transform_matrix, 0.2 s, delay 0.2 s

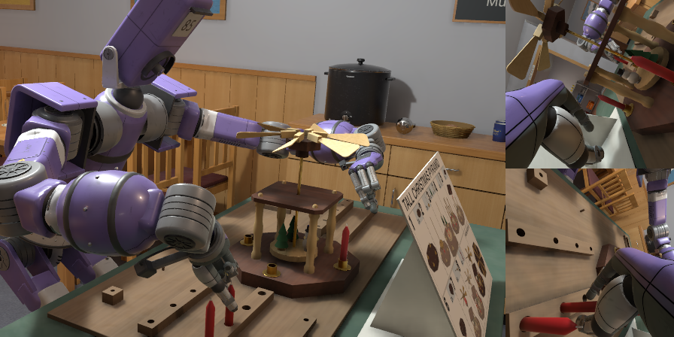R 558 -288 75, 38 32 -87, -64 77 0, 14, tips 15 27 124, 15 67 125, 6 44 74, -10 40 66. L 671 146 135, 47 -46 -75, 17 88 -44, 13, tips 15 -27 124, 15 -66 126, 6 -44 74, -10 -40 66. Base. Camera 913 -962 485, -42 87 -25, 89 45 6
right matrix: -0.663 -0.643 0.383 0.558 -0.558 0.766 0.320 -0.288 -0.499 -0.001 -0.867 0.075; gripper: 0.014; thumb: 0.015 0.027 0.124; index: 0.015 0.067 0.125; middle: 0.006 0.044 0.074; ring: -0.010 0.040 0.066
left matrix: -0.864 0.170 0.474 0.671 -0.078 0.884 -0.461 0.146 -0.497 -0.435 -0.751 0.135; gripper: 0.013; thumb: 0.015 -0.027 0.124; index: 0.015 -0.066 0.126; middle: 0.006 -0.044 0.074; ring: -0.010 -0.040 0.066
base: 0.000 0.000 0.000

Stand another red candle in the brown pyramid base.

right matrix: -0.663 -0.643 0.384 0.558 -0.558 0.766 0.320 -0.288 -0.500 -0.002 -0.866 0.075; gripper: 0.004; thumb: 0.015 0.033 0.124; index: 0.015 0.061 0.125
left gripper: 0.012; thumb: 0.016 -0.027 0.124
